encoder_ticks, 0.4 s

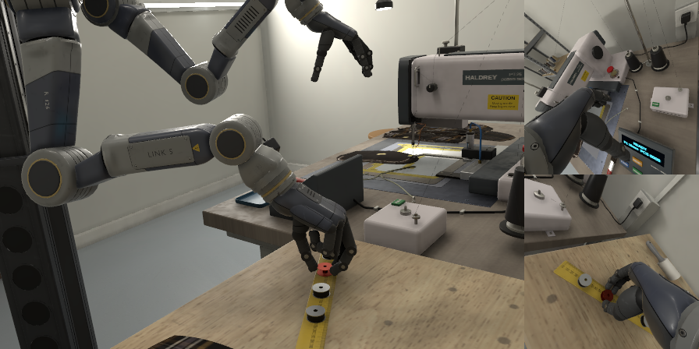R joints 81 12 -65 90 11 -58 1, 475 -362 881, 0 0 -100, 96 -28 1, 19, tips 15 30 124, 24 65 125, 6 63 126, -10 40 59, -21 40 54. L joints -19 52 -7 79 -9 -96 21, 601 23 1133, 0 0 -100, -100 0 0, 96, tips 15 12 123, 21 -106 124, 4 -106 125, -13 -107 122, -28 -104 102. Torso joints 716. Camera 368 -1026 1226, 4 96 -28, 99 -6 -9
2964,2187,1314,3073,2168,1390,2054,19,15,30,124,24,65,125,6,63,126,-10,40,59,-21,40,54,1834,2635,1973,2942,1941,959,2283,96,15,12,123,21,-106,124,4,-106,125,-13,-107,122,-28,-104,102,716

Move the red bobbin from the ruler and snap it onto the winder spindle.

2882,2242,1325,3103,2164,1331,2142,4,16,38,122,23,61,124,6,59,124,-11,42,56,-21,40,52,1835,2635,1973,2941,1942,960,2283,96,15,12,123,21,-106,124,4,-106,125,-13,-107,122,-28,-104,102,716
